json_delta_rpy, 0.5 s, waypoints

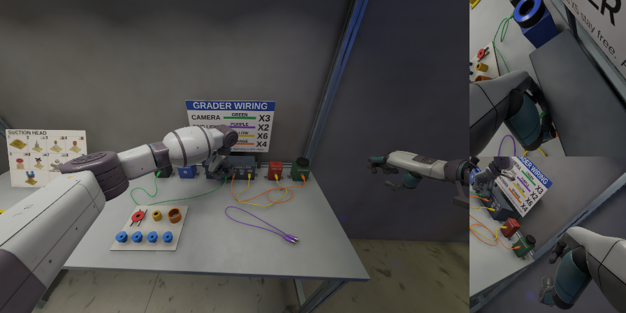R 628 -502 1101, 41 -1 -91, 81 47 36, 16, tips 24 32 133, 26 84 135, 9 54 93. L 793 71 922, -3 -45 -89, 15 -88 44, 0, tips 25 -42 133, 28 -69 135, 8 -56 78. Base. Camera 187 3 1491, 82 3 -57, 4 -100 0

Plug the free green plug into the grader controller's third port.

{"right": {"position": {"x": -0.1, "y": -0.3, "z": -0.2}, "thumb": {"thumb_x": 0.0, "thumb_y": -0.1, "thumb_z": -0.1}, "index": {"index_x": -0.5, "index_y": 0.1, "index_z": 0.0}, "middle": {"middle_x": 0.0, "middle_y": -0.2, "middle_z": -0.2}}, "left": {"position": {"x": 11.1, "y": 0.3, "z": 0.3}, "rotation": {"roll": 0.0, "pitch": -0.1, "yaw": 0.0}, "thumb": {"thumb_x": 2.6, "thumb_y": -11.2, "thumb_z": -4.5}, "index": {"index_x": 1.8, "index_y": 10.5, "index_z": -5.4}, "middle": {"middle_x": 0.0, "middle_y": 0.0, "middle_z": -0.1}}}
